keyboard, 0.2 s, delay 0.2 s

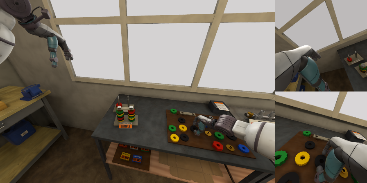R 432 634 501, -27 96 10, 34 -1 94, 30, tips 24 23 136, 25 92 136, 9 56 78. L -399 132 541, 0 100 0, 7 0 -100, 119, tips 22 14 152, 30 -130 154, 6 -130 154. Base. Camera 662, 0 52 86, 100 0 0

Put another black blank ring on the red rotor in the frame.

R> a37 r19 w17 q2 x15
